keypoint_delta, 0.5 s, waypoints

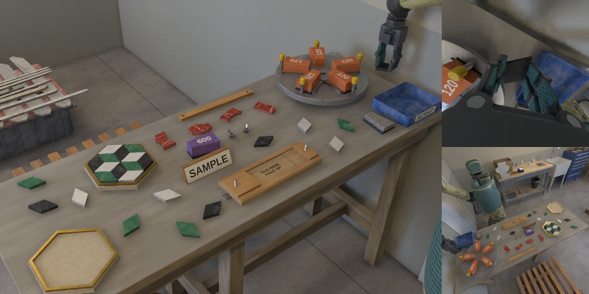R 607 925 1681, 0 100 0, 71 0 -70, 42. Base. Camera 1039, 0 62 79, 100 0 0

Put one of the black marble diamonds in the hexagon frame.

R436419484501501495498501506
